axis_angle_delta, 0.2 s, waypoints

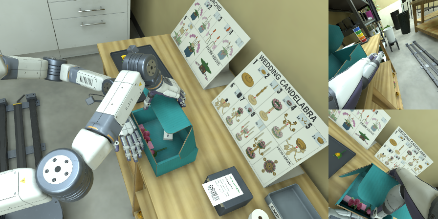R 661 112 1031, -5 -2 -100, 96 29 -6, 96, tips 15 -11 123, 21 100 125, 4 107 125, -13 107 122, -28 105 102. L 513 82 820, -13 -30 -95, -44 87 -21, 30, tips 55 -104 74, 26 -143 97, 4 -153 102, -18 -145 97, -40 -123 85. Base. Camera 513 -462 1718, 17 61 -77, 98 -13 11

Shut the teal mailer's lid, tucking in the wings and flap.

right position: 1.1 0.5 -0.7; rotation: -0.21 0.98 0.01 2.9; gripper: 8.4; thumb: 0.0 0.4 0.1; index: -0.1 -1.0 0.2; middle: 0.0 0.0 0.0; ring: 0.0 0.0 0.0; little: 0.0 0.0 0.0
left position: 0.0 0.0 0.0; rotation: -0.53 0.85 0.04 0.1; thumb: 0.1 0.0 0.0; middle: 0.0 0.0 0.0; little: 0.0 -0.1 0.0
